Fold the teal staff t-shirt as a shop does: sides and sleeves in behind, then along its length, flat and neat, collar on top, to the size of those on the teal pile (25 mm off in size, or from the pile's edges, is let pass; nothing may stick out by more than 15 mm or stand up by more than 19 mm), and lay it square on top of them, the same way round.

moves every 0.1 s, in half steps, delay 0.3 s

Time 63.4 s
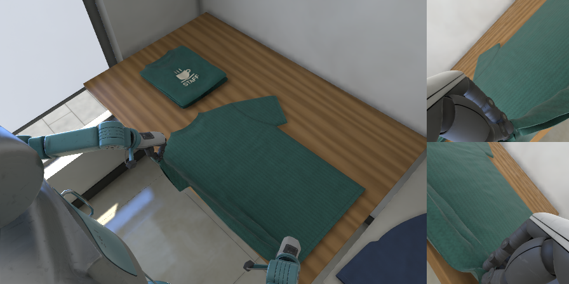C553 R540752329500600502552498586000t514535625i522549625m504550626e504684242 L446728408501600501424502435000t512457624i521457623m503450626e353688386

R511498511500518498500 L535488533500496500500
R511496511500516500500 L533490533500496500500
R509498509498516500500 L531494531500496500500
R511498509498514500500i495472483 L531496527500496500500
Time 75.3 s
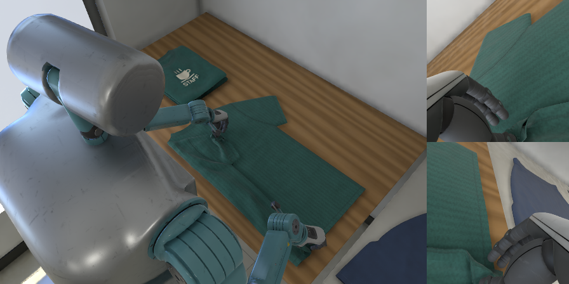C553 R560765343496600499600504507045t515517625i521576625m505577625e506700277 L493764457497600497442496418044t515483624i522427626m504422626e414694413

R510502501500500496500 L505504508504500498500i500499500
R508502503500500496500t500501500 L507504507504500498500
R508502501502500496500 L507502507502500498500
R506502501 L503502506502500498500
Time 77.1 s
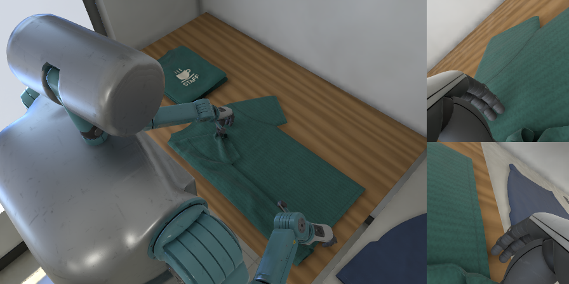C553 R568766346500600500600500507045t515517625i521577625m504577626e510700281 L499766465500600500442500418046t515484624i521423626m504423625e424691415

R523500510 L516500521
R523500510 L516500521
R523500510 L516500523
R523496508 L514498523
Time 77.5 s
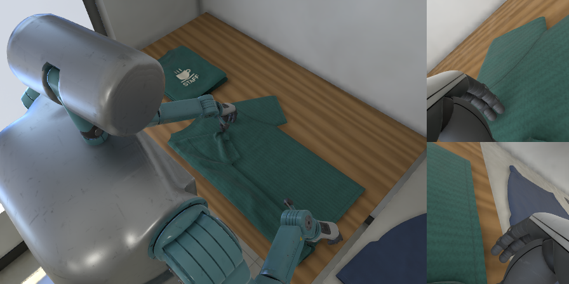C553 R572766347500600500600500507045t515517625i521577625m504577626e513699284 L502766469500600500442500418046t515484624i521423626m504423625e430688417

R517484510500502500500 L513484515
R513472511 L509472511
R509466513500504500500 L507464509
R509464513 L507464509
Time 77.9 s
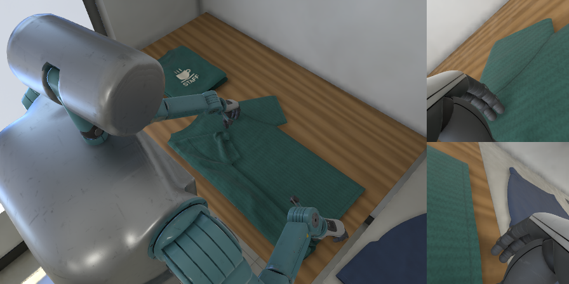C553 R577766350500600500600500507045t515517625i521577625m504577626e516699287 L505766474500600500442500418046t515484624i521423626m504423625e436684419

R510464515500504500500 L509464507
R509466513 L509466507e491494515
R507478507 L505478506
L502492502
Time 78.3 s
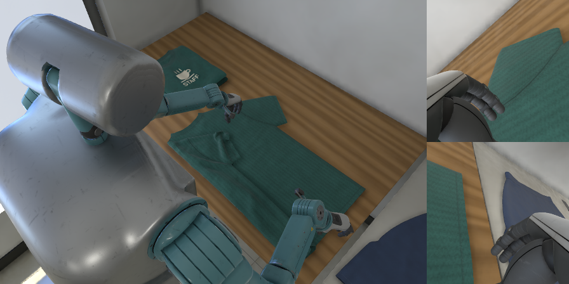C553 R580758352500600500600500504045t515517625i521577625m504577626e518698289 L507758476500600500442500418046t515484624i521423626m504423625e434684421

hold
hold
L493500487502500498500
L483498471506500495500
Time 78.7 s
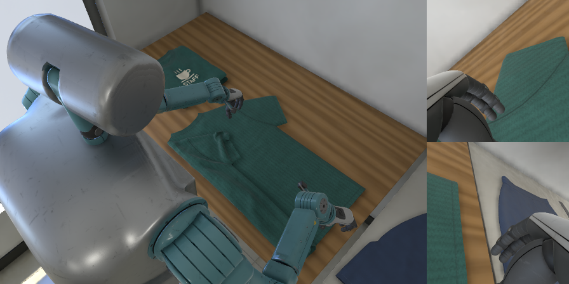C553 R580755353500600500600500503045t515517625i521577625m504577626e518698289 L508755476500600500442500418046t515484624i521423626m504423625e433683422

L474498456508500495500
L471496449509500493500
L469498445509500493500
L471498445509500493500
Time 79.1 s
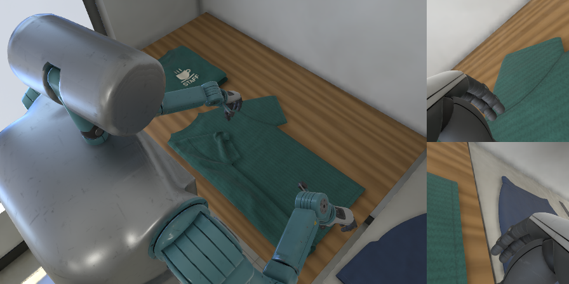C553 R580755353500600500600500503045t515517625i521577625m504577626e518698289 L504754470503600504442505419046t515484624i521423626m504423625e426688420

L475498452508500495500
L480498462506500495500
L488498479
hold
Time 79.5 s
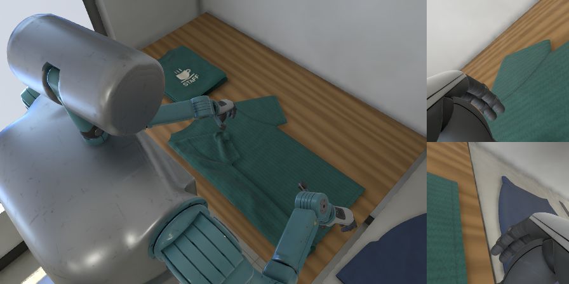C553 R580755353500600500600500503045t515517625i521577625m504577626e518698289 L499754460507599510443513419046t515484624i521423626m504423625e413694413

hold
hold
hold
R483504490499494494500 L502510504502500500500
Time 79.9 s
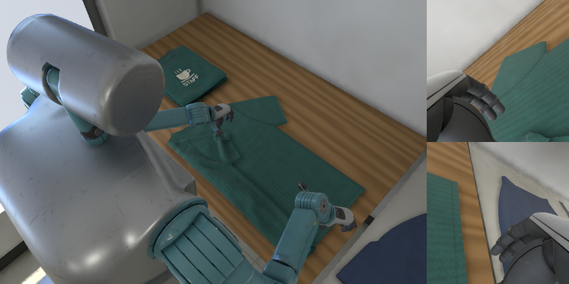C553 R580755353500600500600500503045t515517625i521577625m504577626e518698289 L498754458508599511443514419046t515484624i521423626m504423625e411696411

R466510477501490490500 L505518508
R455512470501486488500e472504442 L507520507
R455512470501486488500e474500442 L507520507502500498500
R455512472501486488500 L507522509
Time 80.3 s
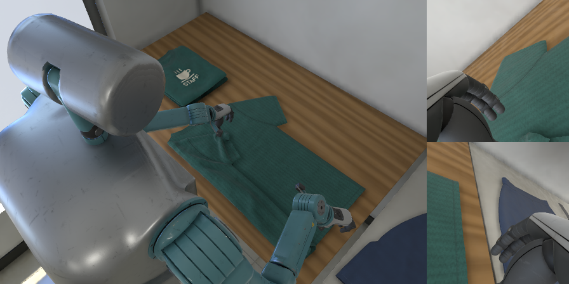C553 R576756350504600501600496508045t515517625i521577625m504577626e516699285 L498756459508599512443515419046t515484624i521423626m504423625e412696411

R457512472503486488500 L505522512502500498500
R457512472503484488500 L505520512504500498500
R459514474501486490500 L507520507
R474516484501492494500 L504518504
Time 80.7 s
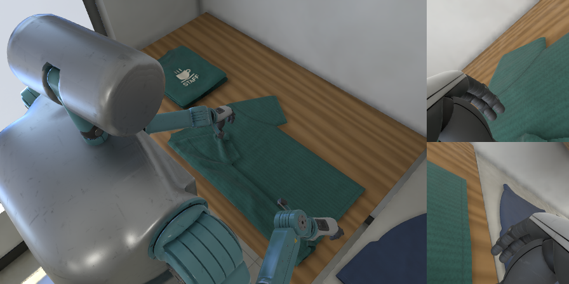C553 R568758345512599502598488517045t515517625i521577625m504577626e510698274 L500760461509599513443516419046t515484624i521423626m504423625e415695411

R491520495 L502518502
R502520500 L500516502
R504520502 L502514500
R504520502 L500514500
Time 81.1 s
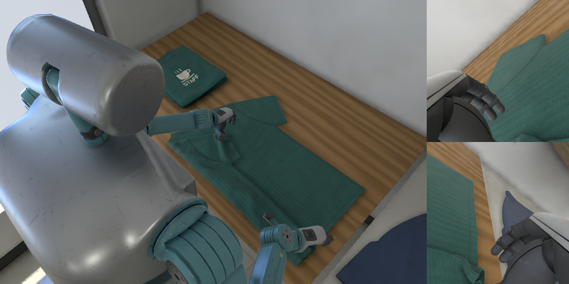C553 R563761342517598504596482523045t515517625i521577625m504577626e505698268 L500764462510598514443517420046t515484624i521423626m504423625e418695410

R504520504 L500514502
R511514509 L503508506
R519506514 L505504510
R524500516 L507500511
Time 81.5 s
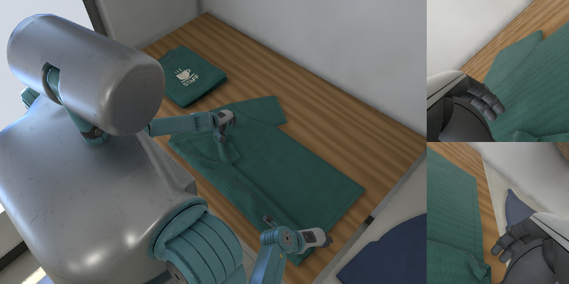C553 R564766342517598504596483523045t515517625i521577625m504577626e505699270 L501767462510598514443517420046t515484624i521423626m504423625e419695409

R524500516 L507500511
R524500518 L507500511
R524500518 L507502511t499499500
R524500518 L507502511
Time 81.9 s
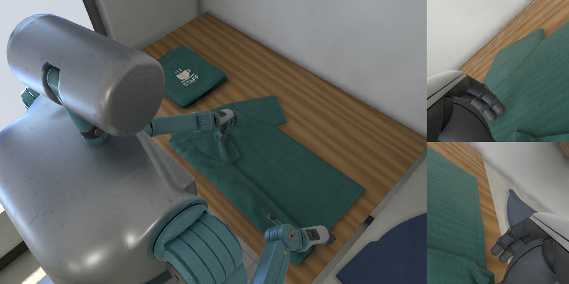C553 R568766345517598504596483523045t515517625i521577625m504577626e508699274 L502767464510598514443517420046t515484625i521423626m504423625e422694411

R522500516 L507500513
R524500516e522496518 L507500513t500498500
R522498516 L507498511
R519486514 L507486509
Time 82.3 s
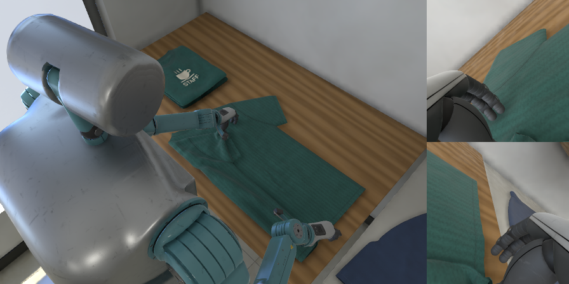C553 R573767349517598504596483523046t515517625i521577625m504577626e511699279 L503767466510598514443517420046t515484625i521423626m504423625e425693412

R511476511 L507474507
R509468507 L505466508
R507470507 L505468506t500501500
R507480505 L502480504
